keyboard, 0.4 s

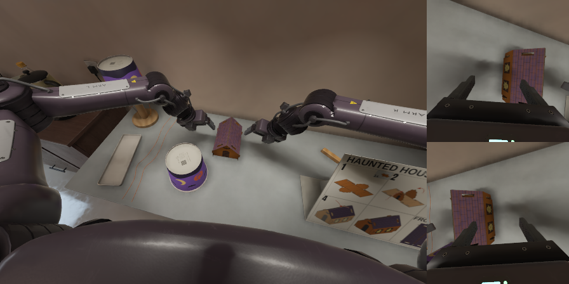R 190 493 380, -22 89 40, 93 32 -19, 91. L -51 493 431, 36 89 28, 93 -31 -20, 98. Base. Camera 617, 0 81 58, 100 0 0

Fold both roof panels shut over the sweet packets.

R> d51 r28 s30 l6 z19 L> a59 r28 s8 i2 j5 z12
